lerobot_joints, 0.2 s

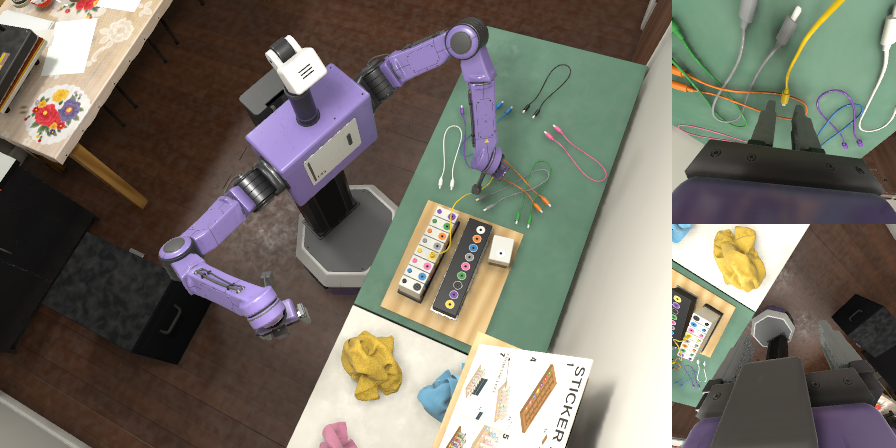R joints 154 66 52 91 -7 -147 101, 442 -420 1208, 0 0 -100, -36 -93 0, 94. L joints 140 36 10 116 -61 -64 161, 434 372 884, -4 35 -94, -100 -9 0, 25. Torso joints 748. Base. Camera 852 -337 2490, -37 13 -92, 66 73 -17
{"right_j1.pos": 154.4, "right_j2.pos": 66.2, "right_j3.pos": 51.8, "right_j4.pos": 90.6, "right_j5.pos": -7.3, "right_j6.pos": -146.9, "right_j7.pos": 101.1, "right_grip.pos": 100, "left_j1.pos": 140.3, "left_j2.pos": 35.9, "left_j3.pos": 9.6, "left_j4.pos": 115.7, "left_j5.pos": -60.8, "left_j6.pos": -64.4, "left_j7.pos": 161.4, "left_grip.pos": 27, "t1.pos": 748.0, "forward.pos": 0.0, "left.pos": 0.0, "turn_left.pos": 0.0}

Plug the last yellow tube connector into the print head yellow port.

{"right_j1.pos": 154.5, "right_j2.pos": 66.2, "right_j3.pos": 51.8, "right_j4.pos": 90.6, "right_j5.pos": -7.2, "right_j6.pos": -146.9, "right_j7.pos": 101.1, "right_grip.pos": 100, "left_j1.pos": 138.2, "left_j2.pos": 35.3, "left_j3.pos": 9.1, "left_j4.pos": 114.3, "left_j5.pos": -61.2, "left_j6.pos": -63.3, "left_j7.pos": 162.8, "left_grip.pos": 27, "t1.pos": 747.9, "forward.pos": 0.1, "left.pos": 0.0, "turn_left.pos": 0.0}
